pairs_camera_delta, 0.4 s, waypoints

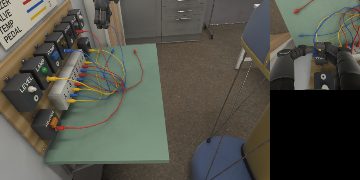R -164 -350 967, -2 71 70, -27 67 -69, 1, tips 0 -12 160, 15 7 159, -15 15 161. Base. Camera 1410, -9 -73 -67

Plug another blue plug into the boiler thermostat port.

position x=-39 y=-9 z=-23 rotation rx=-1.2 ry=-9.7 rz=-8.5 grip=-1 thumb thumb_x=+0 thumb_y=+18 thumb_z=-12 index index_x=+0 index_y=-9 index_z=-6 middle middle_x=+0 middle_y=-19 middle_z=-10 | base forward=+0 left=+0 turn_left=+0.0
